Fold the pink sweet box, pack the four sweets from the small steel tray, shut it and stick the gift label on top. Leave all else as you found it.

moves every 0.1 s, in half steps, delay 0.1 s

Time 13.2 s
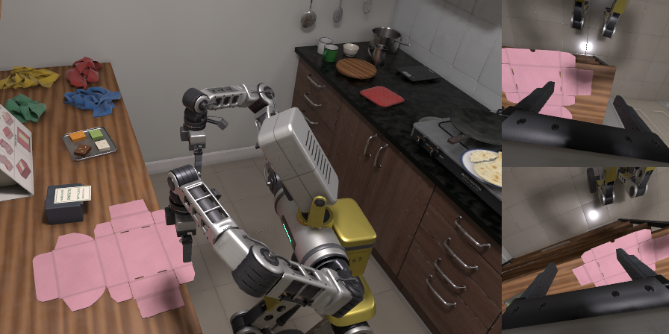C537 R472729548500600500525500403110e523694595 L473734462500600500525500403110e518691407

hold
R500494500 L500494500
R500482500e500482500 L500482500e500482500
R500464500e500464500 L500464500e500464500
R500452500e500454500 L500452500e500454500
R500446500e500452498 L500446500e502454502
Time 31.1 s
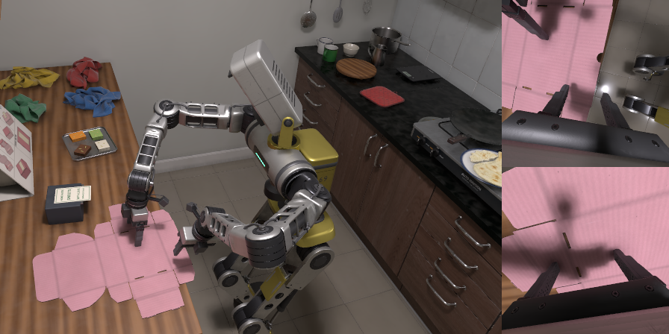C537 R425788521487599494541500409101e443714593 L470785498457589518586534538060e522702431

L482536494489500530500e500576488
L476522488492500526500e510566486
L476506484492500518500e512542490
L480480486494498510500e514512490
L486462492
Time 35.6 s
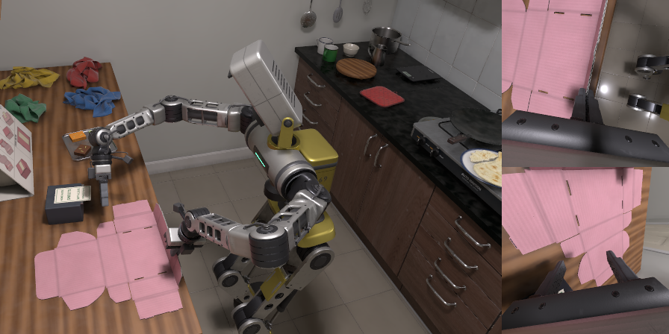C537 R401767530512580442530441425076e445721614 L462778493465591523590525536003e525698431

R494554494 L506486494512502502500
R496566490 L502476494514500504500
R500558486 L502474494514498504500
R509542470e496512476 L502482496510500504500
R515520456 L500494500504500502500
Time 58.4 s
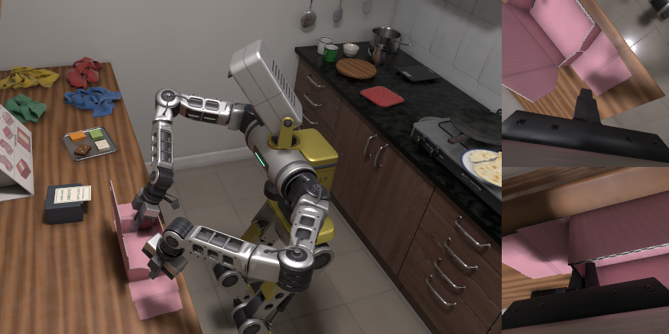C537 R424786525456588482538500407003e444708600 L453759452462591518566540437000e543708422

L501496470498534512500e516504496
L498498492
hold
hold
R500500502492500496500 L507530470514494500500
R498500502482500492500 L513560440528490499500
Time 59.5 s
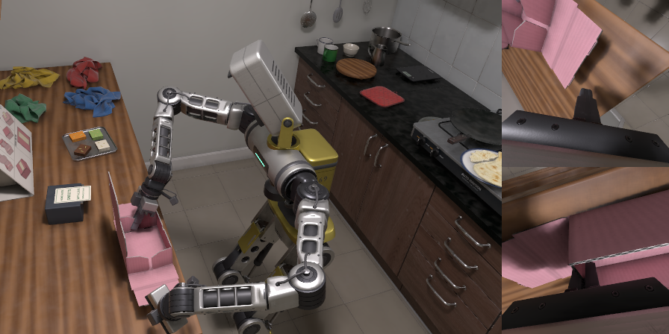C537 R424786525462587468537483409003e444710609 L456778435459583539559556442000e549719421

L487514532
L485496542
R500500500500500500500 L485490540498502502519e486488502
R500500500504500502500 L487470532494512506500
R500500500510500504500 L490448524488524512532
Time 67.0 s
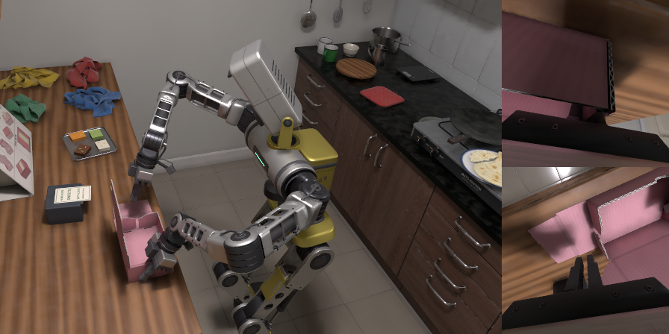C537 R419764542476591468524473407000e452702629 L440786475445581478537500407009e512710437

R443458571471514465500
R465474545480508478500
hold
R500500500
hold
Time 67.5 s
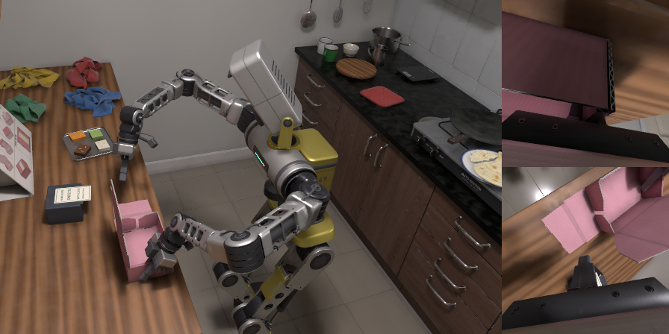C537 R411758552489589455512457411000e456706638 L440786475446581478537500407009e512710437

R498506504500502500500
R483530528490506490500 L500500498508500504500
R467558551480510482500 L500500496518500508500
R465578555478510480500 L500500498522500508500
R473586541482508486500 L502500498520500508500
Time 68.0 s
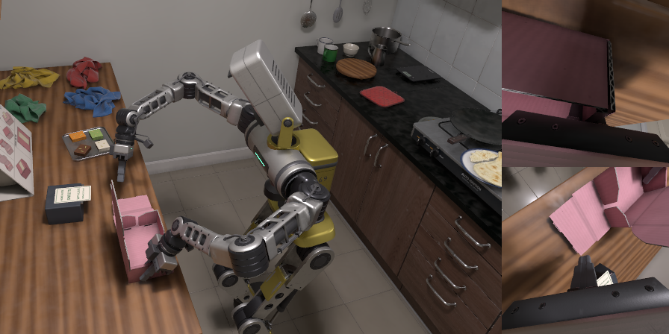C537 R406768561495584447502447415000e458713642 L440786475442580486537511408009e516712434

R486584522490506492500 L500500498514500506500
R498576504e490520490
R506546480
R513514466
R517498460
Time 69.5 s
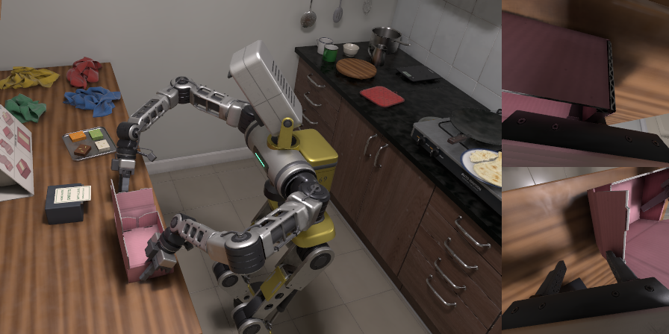C537 R414767539495586449533453418078e451710630 L440786475445581479537500407009e512710437

R525500436e483490460 L500500502
R523512448494500502500e489502474
R517520458490502504483e492506482
R515522462490504506500e494504486
R515522466494506508491e492504480
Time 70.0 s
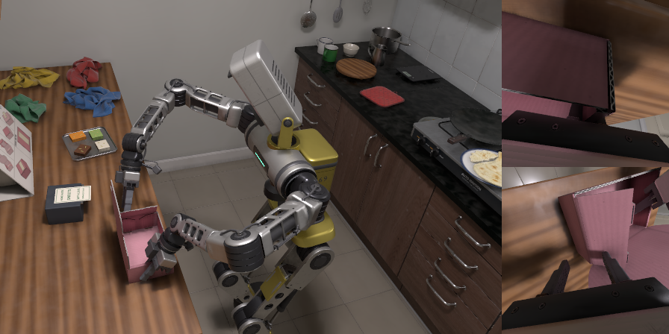C537 R419770526491583445533450420060e448709623 L440786475446581478537500407009e512709437

R515518468502506514500
R514516474510508520500
R510514480518506522500
R506514488522506524496
R502514494526504524500
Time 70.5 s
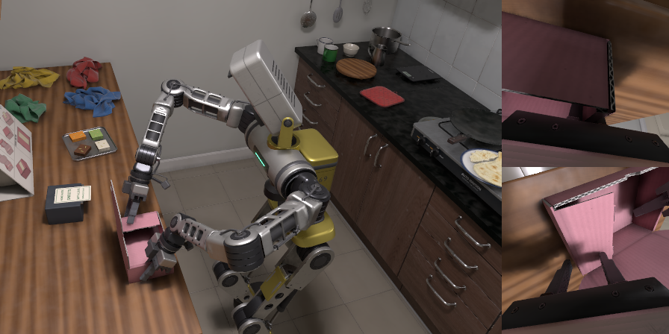C537 R422774520473585454536464414048e446705614 L440786475446581478537500407009e512709437

R502514500528504525495
R500516502528504525500
R500522502526502522493
R500530504522502520500
R502540504518500516500
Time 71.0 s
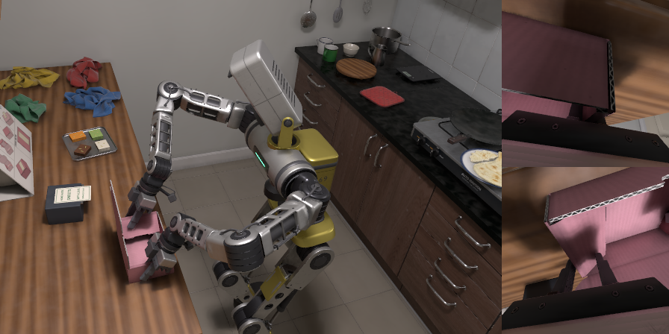C537 R422777520453584474538493408037e445702601 L440786475446581478537500407009e512709437

R502548506514500504497
R500548506510500494500e498514476
R496534510506500492500e498510494
R494516516504500494485e500502506
R494502516e500500514
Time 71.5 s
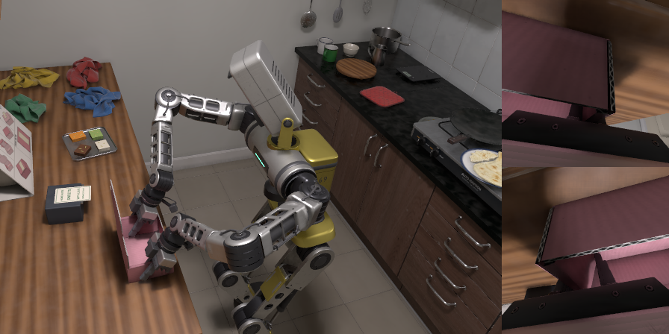C537 R422786522453586481538500407029e444705596 L440786475446581478537500407009e512710437

R494502514502500500490e500500510
R496504510502502500490
R498504506504500500490
R498504504504500500492
R500504502502500500494
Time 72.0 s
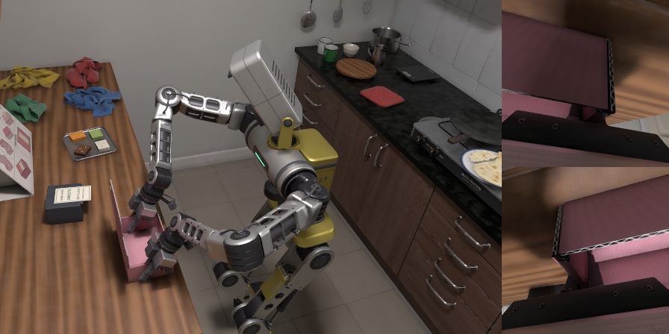C537 R421786524454586481538499407010e444704598 L440786475446581478537500407009e512709437

R500504502502500500495
hold
hold
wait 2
R500506500498500506509
R500508500494500514500
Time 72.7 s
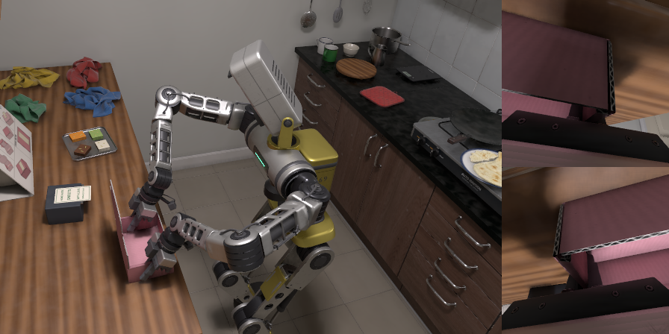C537 R421785524453586481537500407009e444704598 L440786475445581478537500407009e512709437

R496518500494500516500
R496522500496500510500
R496522500
R498520500500500504510
R498520502500500504504
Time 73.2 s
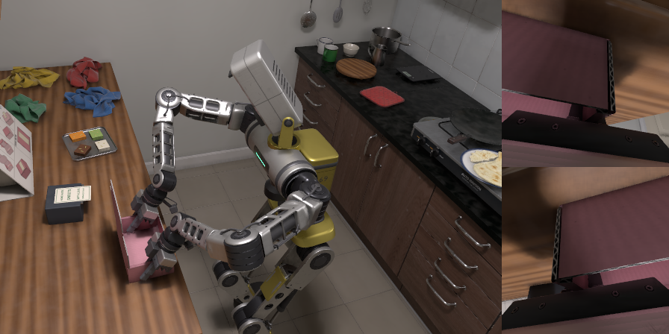C537 R420787523447582478537499407020e444706598 L440786475446581478537500407009e511709438

R498518502500500504497
L498500500
hold
R498518502500500504497
hold
hold
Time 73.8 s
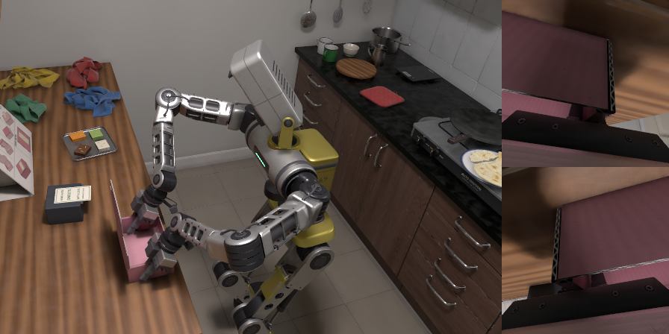C537 R420787523447582478538500407014e444706598 L440786475446581478537500407009e512709437

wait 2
R496506502
R496494506 L496500504
R485492528498498504500 L487500528
R475496554 L481500556500498500500
R469498567 L477500570500498500500
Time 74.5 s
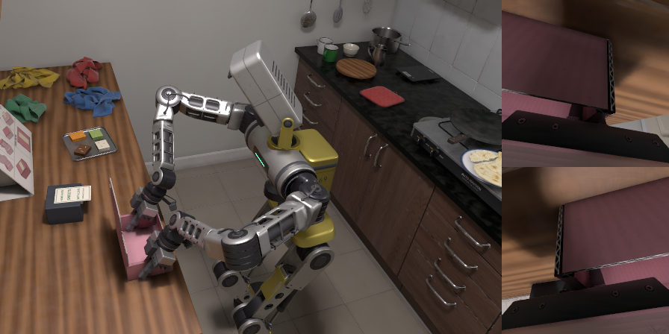C537 R418786527446581478538500408014e444705600 L439786479446581478537500407009e510710439

R471500567500498502500 L477500570500498500500
R473498565e514512578 L477500568500498500500
R473500567500498500500e518518578 L475500568500498502500
R471502567e521520572 L475500570500498502500
R471500565500498500500e525518570 L477500568500498500500
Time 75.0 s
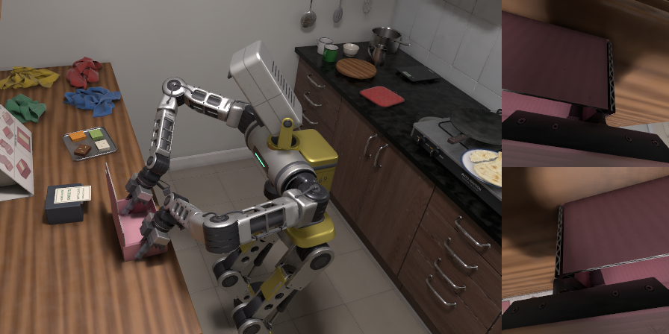C537 R410786547446581477540500408014e448708624 L431786499446581477540500408009e496713455

R471500565500498500500 L477500570500498500500
R471500567500498500500e529514559 L475500570
R471500565e531516557 L477500568500498500500
R473502567500498500500 L477500568
R473500567 L477500568
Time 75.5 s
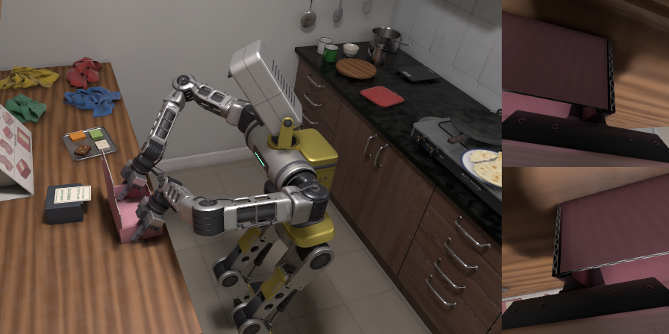C537 R403786563447581476541500409014e454711637 L425786516447581476541500409009e489715469

R471498567500498500500 L475500568500498502500
R471500565e533512543 L475500570
R473502561500498500500e527516533 L479500566500498500500
R485502540 L487498540
L496500512
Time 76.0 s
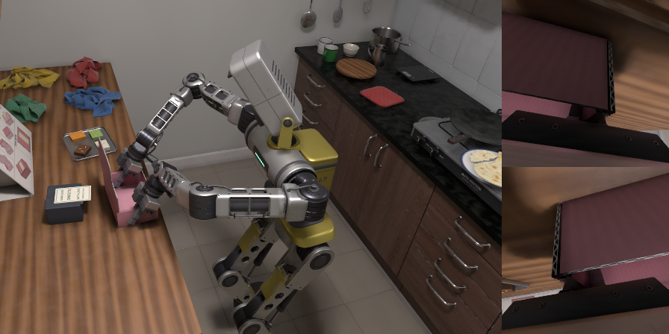C537 R395786580447581474543500410014e463714648 L419786533447581475543500410009e485718488

hold
hold
R498500500500500500512 L500500500500500500517
hold
hold
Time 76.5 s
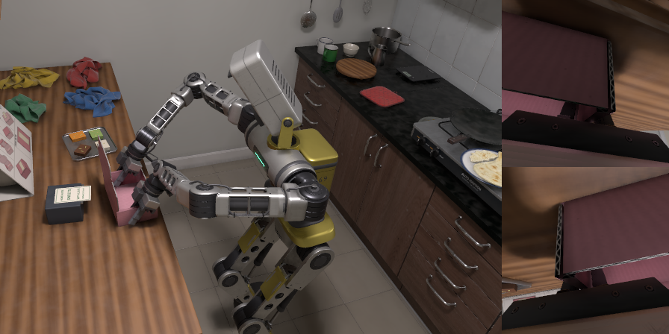C537 R395786581447581474543500410026e464714649 L419786533447581475543500410026e485719489

hold
R500496500 L500492500
R502482500 L502450502
R504464500 L506404500
R504456502 L516386488
R502456502 L527396471502502498503
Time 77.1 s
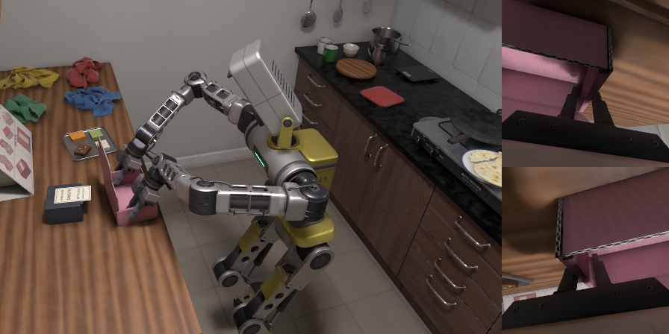C537 R396781581447581474544500410026e465713651 L420772533447581475543500410026e485709486

R502456500 L543424443506504496500
R502456500500500500503 L558452417508504494504
R502456504 L566470403508504492500
R502458508502500498507 L568474401506506492503
R502462514504500494500 L568476401506506492500
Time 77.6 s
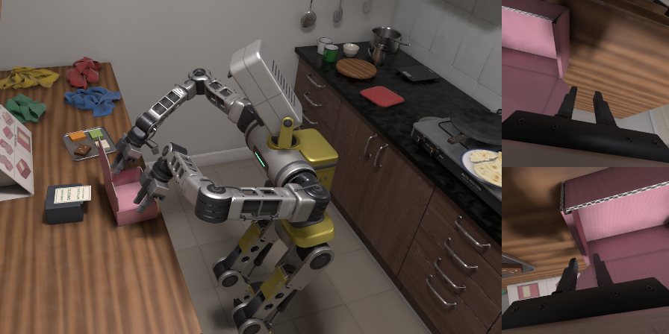C537 R396769582447581474544500410033e468711653 L434756515449584482539504408035e496699458

R500466520504502492510 L568476399508504492500
R497476532504502488500 L568476399508504492500
R497486540506502484510 L568476401508506492505
R497496542508500482500 L568476401508506492500
R497500542508500482511 L568476399508504492500
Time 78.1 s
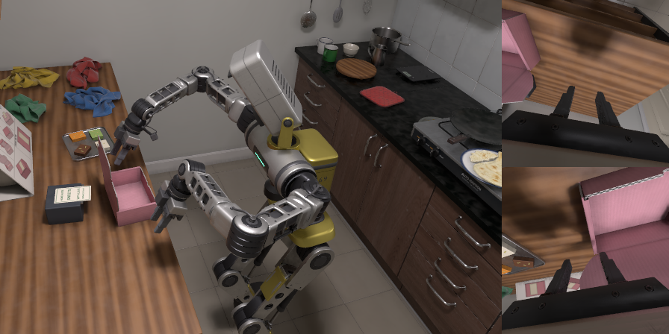C537 R396762589456587479542499409053e469709654 L452749489454588491534508407040e522699432

R497504544508502482500 L568476401508504492500
R497504544508502482510 L568476401508506492505
R497504544508502482500e496486494 L568476401506506492500
R497504542508502484500e492490492 L564478405506504492500
R497502526506500490500e496496496 L541486441504502494500
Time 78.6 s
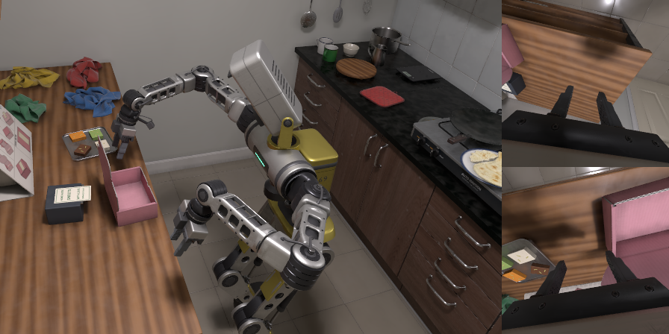C537 R395763601471595486541499409074e468708653 L470742463458591499530513406045e553705421

hold
L500502498500500498500
R498500500
hold
B500500496
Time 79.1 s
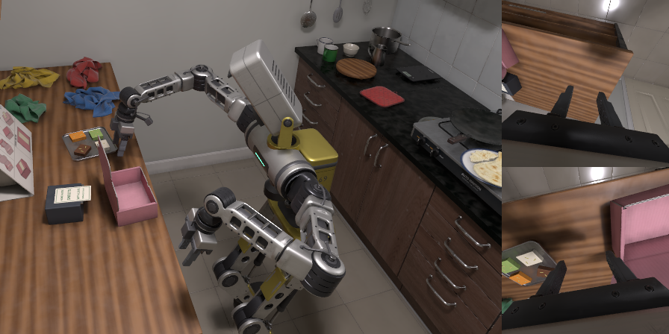C537 R395763603474596488542500409074e468707652 L474741458460592501530514406045e556706421

B500500490
B500500483
B500500476
R500500502 B500500469
B500500462
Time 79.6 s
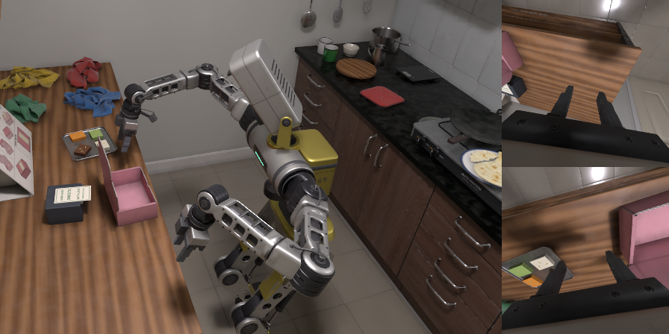C537 R399763614473596490535500406074e475707658 L467741463461592504523514404045e546706421

R502500502 L498500502 B500500456
B500500450
B500500444
B500500438
R500500502 L500500500500502500500 B500500434
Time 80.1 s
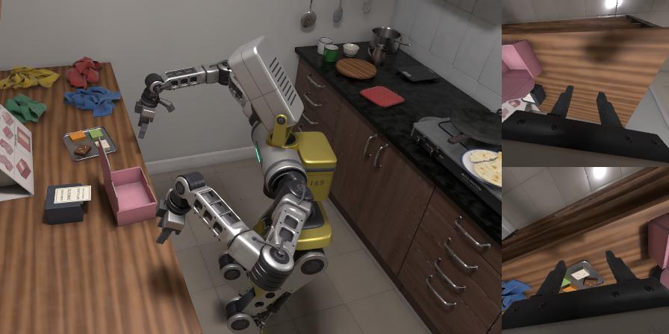C537 R414763642471596495516500401074e498708670 L452741481462592511504514401045e521706424

B500500430
R500500500500502500500 B500500426
R500500500 B500500422
B500500419
B500500417
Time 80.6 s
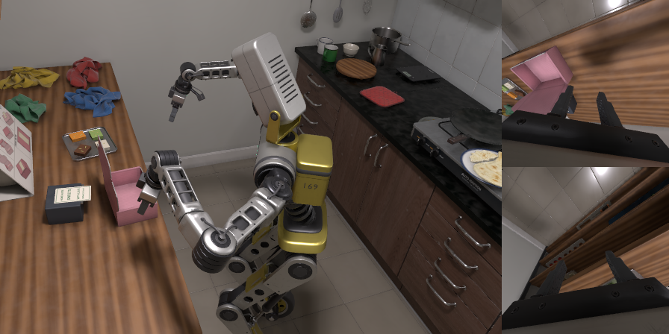C537 R445763676471596503487500401074e533708680 L436741511467592522476514404045e487706437

R502500500 B500500416
B500500415
B500500414
B500500414
B500500415
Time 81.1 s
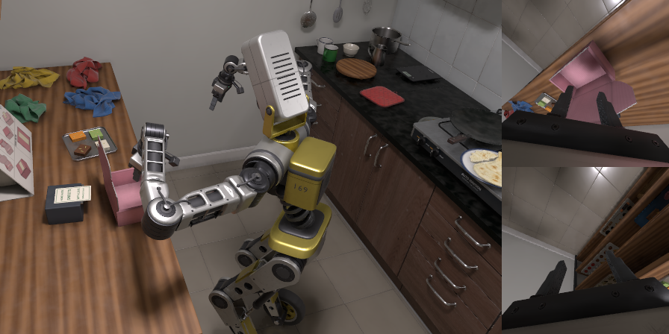C537 R490763703474596512457500410074e575708679 L430741549475592531447514416045e454706462

B500500417
B500500419
B500500421
B500500424
B500500428
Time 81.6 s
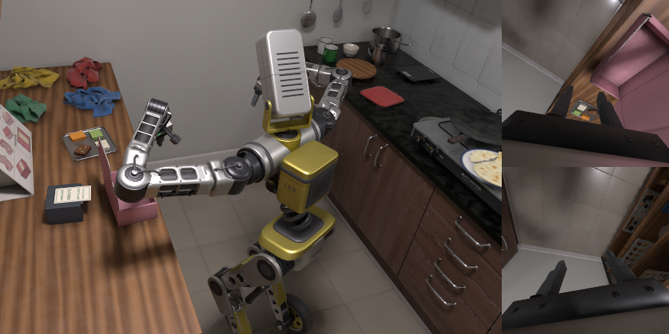C537 R538763714478596520432500427074e612708666 L435741585486592537425514436045e433706495

R498500500 B500500433
B500500437
B500500442
B500500448
B500500454
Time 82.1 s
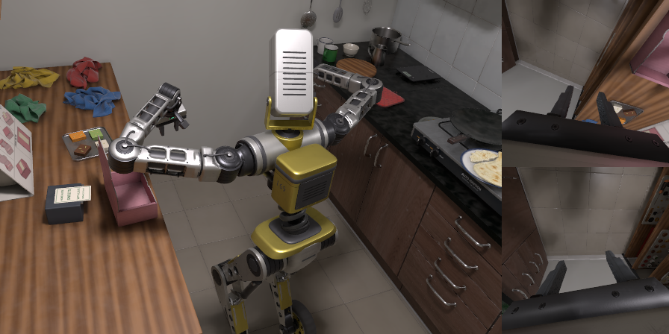C537 R575763712483596524417500444074e636708649 L445741610494592539412514455045e423706523

R498500500 B500500460
B500500467
L500500498 B500500474
B500500480
R498500500 B500500487
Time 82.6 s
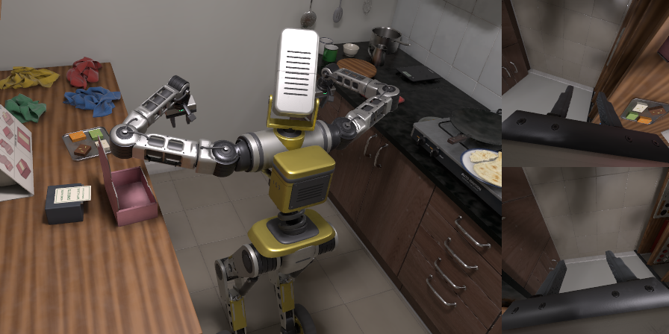C537 R593763708486596526411500454074e647708638 L453741621499592539407514465045e421706537

R498500502500498500500 L498500500500498500500
B505500499
B515500501
B527500501
B537500501
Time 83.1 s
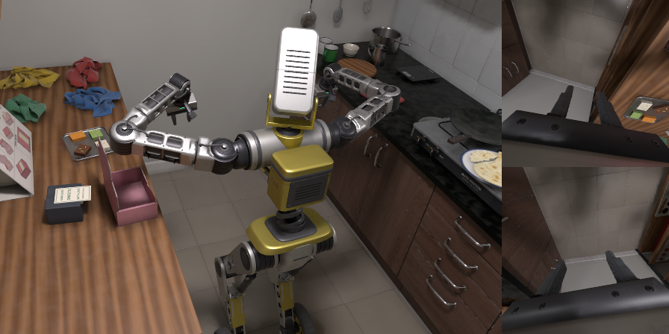C537 R592763713486596526411500454074e645708643 L451741627499592540407514465045e418706544

B547500501
L500500500 B555500501
B561500501
B565500502
B567500502
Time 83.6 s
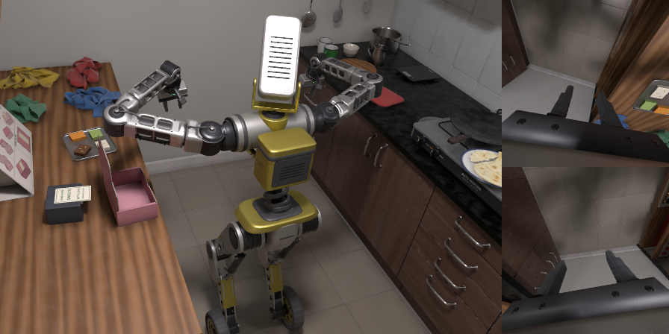C537 R581763737486596526411500454074e635708664 L440741651499592539407514465045e409706564

B567500502
B565500501
B561500501
B555500501
B548500502
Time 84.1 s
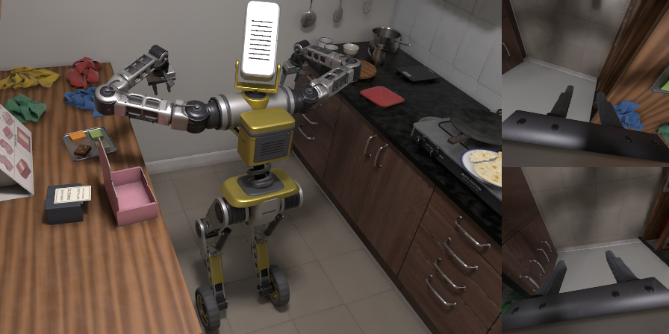C537 R564763772486596525412500453074e617708702 L423741684498592539408514464045e391706600

R500498498 B539500501
B529500501
B517500500
B507500501
B501500504
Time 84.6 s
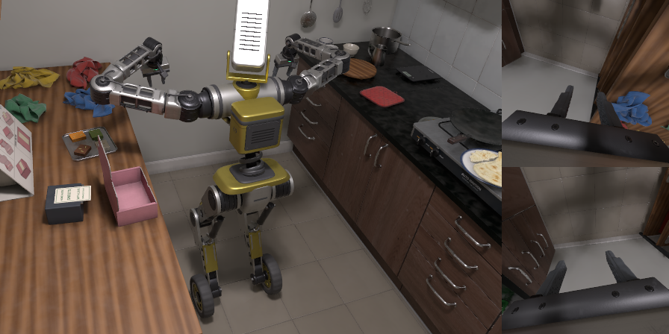C537 R557763784486596525412500453074e611708714 L417741696498592539408514464045e386706612

B499500510
B499500516
B500500522
R498500500 B501500529
L498500500 B501500535
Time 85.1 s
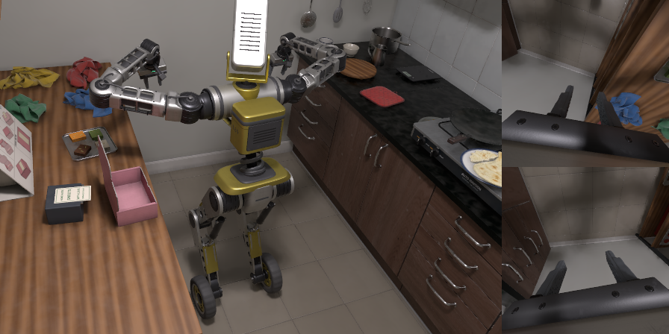C537 R547763786484596525415500447074e605708720 L413741689496592539410514458045e387706603

B500500541
B500500547
R500500500 L500500498 B500500553
R498500500 B500500557
R498500500 B500500562
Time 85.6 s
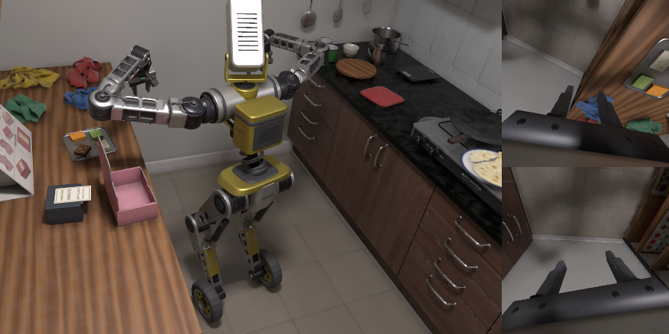C537 R521763789481596522425500434074e591708732 L404741672489592538418514444045e391706585

B500500566
B500500571
B500500574
L500500498 B500500577
R498500500 B500500580
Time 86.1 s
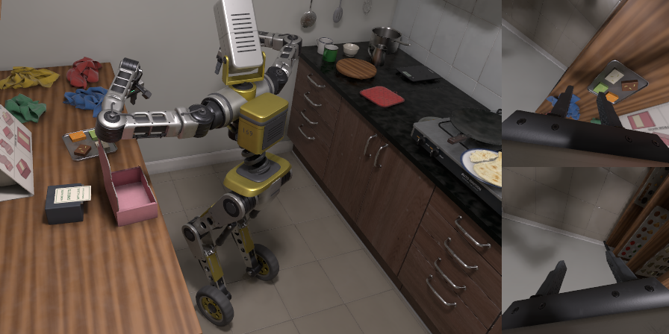C537 R474763784475596515447500415074e555707750 L396741638479592534438514423045e410706549

B500500582
B500500584
B500500585
B500500587
B500500587
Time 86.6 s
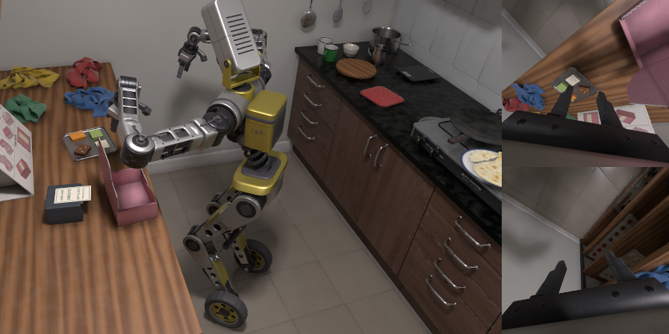C537 R426763763472596507476500403074e514707756 L398741600470592525464514408045e439706520

B500500586
B500500585
B500500585
B500500583
B500500581
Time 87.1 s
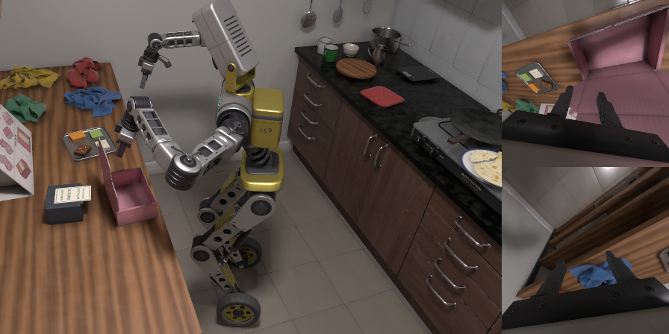C537 R388763728471596498507500400074e473707749 L412741565463592515495514401045e476706502

B500500578
B500500575
B500500571
B500500567
R502500502 B500500563
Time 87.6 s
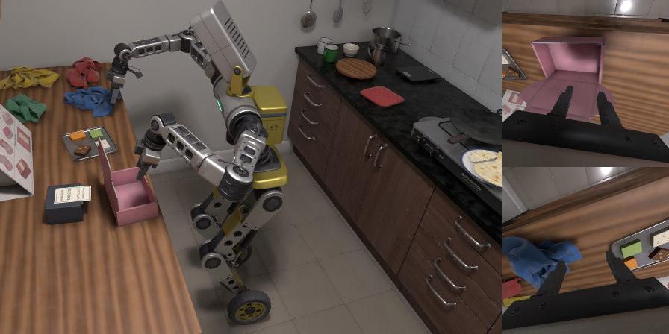C537 R365763690473596490534500406074e441707733 L432741539461592504522514404045e511706496

B500500559
B500500554
L498500502 B500500548
B500500542
B500500536
